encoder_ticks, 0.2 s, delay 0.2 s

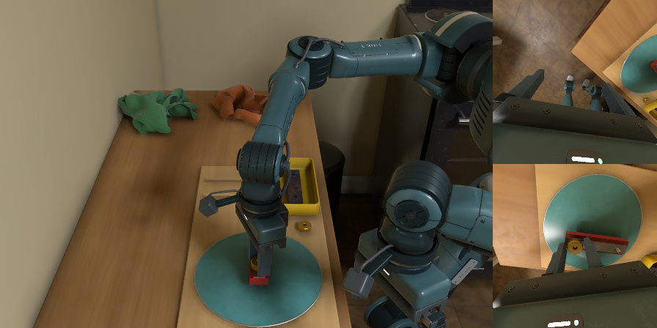R joints 94 17 -101 67 -83 82 -125, 564 -92 89, 1 0 -100, -10 -100 0, 33. L joints 99 36 -88 86 -83 97 -129, 514 174 193, 0 0 -100, 0 -100 0, 110. Torso joints 347. Base. Camera 874 495 752, -36 -74 -57, -90 44 -1
3113,2247,897,2813,1100,2976,620,33,3170,2452,1042,3026,1099,3152,580,110,347,0,0,2048

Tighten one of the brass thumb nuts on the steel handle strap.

3109,2248,902,2812,1095,2980,484,20,3170,2452,1042,3026,1099,3152,580,110,347,0,0,2048
